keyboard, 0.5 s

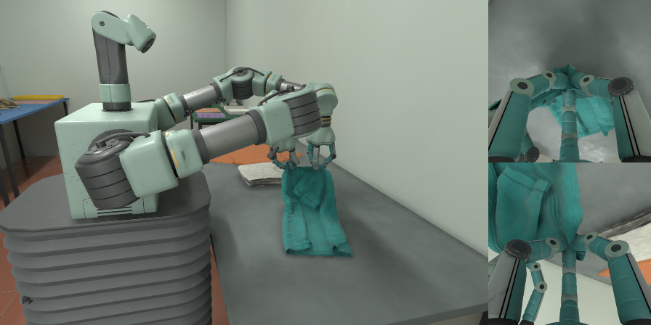R 163 333 947, 30 91 30, -50 -12 86, 3, tips 0 -11 143, 9 5 143, -8 4 143. L 264 335 948, 5 100 5, 100 -5 2, 4, tips 0 11 144, 8 -5 142, -8 -5 143. Base. Camera 473, 1 32 95, 100 -2 0

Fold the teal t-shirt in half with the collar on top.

R> a3 f36 w43 i1 l1 z9 L> a3 f36 w44 k1 l2 z6
